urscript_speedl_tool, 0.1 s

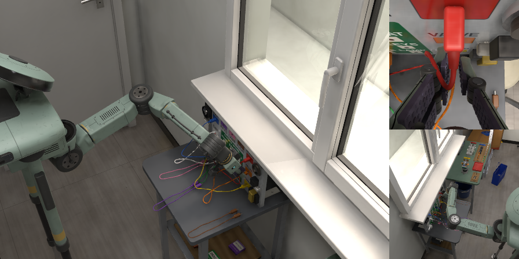R 159 1468 1343, 45 86 24, 47 0 -88, 11. Base. Camera 2361, -1 68 74, 100 1 0

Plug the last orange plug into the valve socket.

speedl(in_tool([-0.008, -0.006, -0.013, 0.04, 0.44, 0.01]), a=5)
rq_move(255)
set_base([0.000, 0.000, 0.00])
